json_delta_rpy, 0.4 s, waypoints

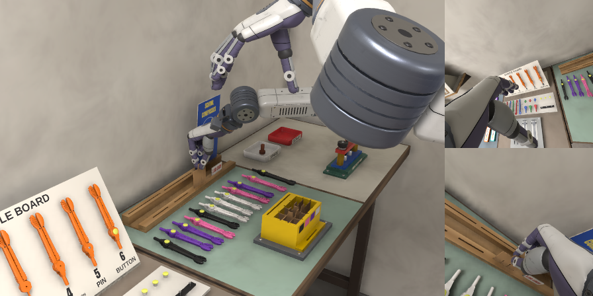R 706 -409 77, 7 -3 -100, 94 -33 7, 0, tips 15 40 125, 16 53 126, 6 43 74, -10 40 65, -21 39 59. L 523 20 432, 0 0 -100, -100 0 0, 96, tips 15 12 123, 21 -106 124, 4 -106 125, -13 -107 122, -28 -104 102. Base. Camera 444 787 643, 15 -91 -39, -98 -18 4

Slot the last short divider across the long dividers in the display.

{"right": {"position": {"x": -0.8, "y": 0.2, "z": 3.9}, "thumb": {"thumb_x": 0.1, "thumb_y": 9.1, "thumb_z": -3.3}, "index": {"index_x": 1.2, "index_y": -9.2, "index_z": -3.2}, "middle": {"middle_x": 0.0, "middle_y": 0.0, "middle_z": -5.2}, "ring": {"ring_x": 0.0, "ring_y": 0.0, "ring_z": -4.3}, "little": {"little_x": 0.7, "little_y": 0.5, "little_z": -4.3}}, "left": {"position": {"x": -0.1, "y": -0.1, "z": 0.1}}, "base": {"forward": 0.1, "left": 0.2, "turn_left": 0.0}}
